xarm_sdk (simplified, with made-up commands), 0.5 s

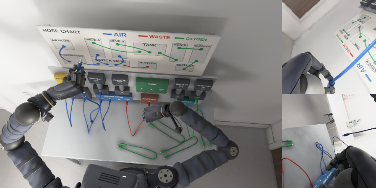R 406 -224 370, 41 7 -91, -17 99 0, 18, tips 15 23 124, 15 70 126, 7 43 74, -10 40 66, -22 40 59. L 482 32 800, 94 -34 -2, 34 94 0, 2, tips 10 -34 124, 16 -57 126, 7 -45 63, -10 -43 56, -22 -42 51. Base. Camera 54 -120 1442, 41 -7 -91, -18 -98 -1
right.set_servo_cartesian([405.7, -224.1, 370.4, 179.9, 24.7, -170.1])
right.set_gripper_position(163)
right.move_thumb(14.9, 23.3, 124.2)
right.move_index(15.1, 70.3, 125.6)
right.move_middle(6.5, 43.1, 73.5)
right.move_ring(-9.7, 40.4, 66.2)
right.move_little(-21.7, 39.6, 59.2)
left.set_servo_cartesian([481.7, 32.5, 800.4, -170.2, 88.9, 169.8])
left.set_gripper_position(13)
left.move_thumb(9.9, -34.3, 124.1)
left.move_index(15.8, -56.7, 125.9)
left.move_middle(6.7, -45.0, 62.8)
left.move_ring(-10.1, -43.3, 55.6)
left.move_little(-22.0, -42.1, 50.7)
base.move(0.0, 0.0, 0.0)

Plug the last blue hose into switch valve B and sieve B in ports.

right.set_servo_cartesian([405.7, -224.0, 370.4, 179.9, 24.7, -170.1])
right.move_thumb(14.8, 23.4, 124.3)
right.move_index(15.0, 70.8, 125.1)
right.move_middle(6.5, 43.2, 73.7)
right.move_ring(-9.7, 40.4, 66.3)
right.move_little(-21.5, 39.6, 58.8)
left.set_servo_cartesian([481.8, 32.3, 800.4, -171.5, 88.9, 168.5])
left.set_gripper_position(0)
left.move_thumb(14.1, -50.5, 119.0)
left.move_index(18.5, -40.0, 119.4)
left.move_middle(6.7, -45.0, 63.0)
left.move_ring(-10.2, -43.6, 55.5)
left.move_little(-21.4, -41.3, 51.0)
